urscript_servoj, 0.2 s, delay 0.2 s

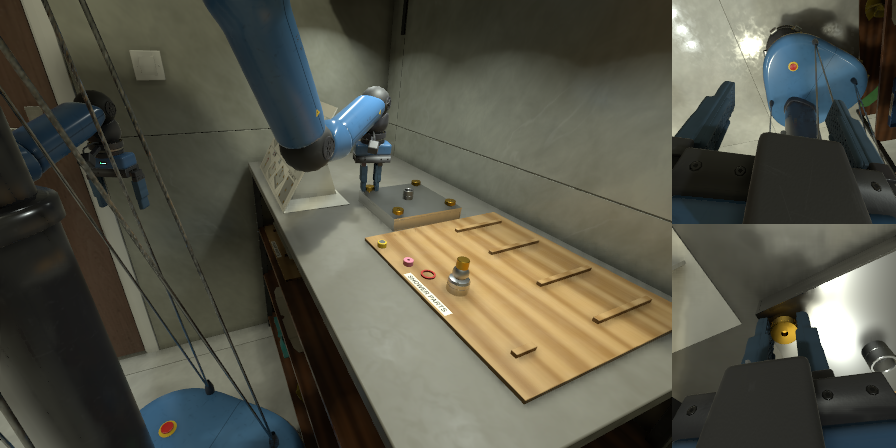R joints 9 22 82 0 -104 -34, 560 -291 52, 0 0 -100, 43 -90 0, 26. L joints 15 -30 135 0 -105 -1, 242 260 46, 0 0 -100, 25 -97 0, 94. Torso joints 743. Base. Camera -293 -485 377, 84 29 -46, 33 -94 1
servoj([0.1574, 0.3825, 1.4341, 0.0026, -1.8176, -0.6008]) # right
rq_move(185) # right
servoj([0.2653, -0.5183, 2.3488, -0.0023, -1.8329, -0.0163]) # left
rq_move(0) # left
set_torso([0.743])
set_base([0.000, 0.000, 0.0000])

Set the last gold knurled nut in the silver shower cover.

servoj([0.1574, 0.3819, 1.4313, 0.0029, -1.8136, -0.1732]) # right
rq_move(255) # right
servoj([0.2639, -0.5173, 2.3484, -0.0025, -1.8339, -0.0150]) # left
set_base([0.000, 0.000, 0.0002])
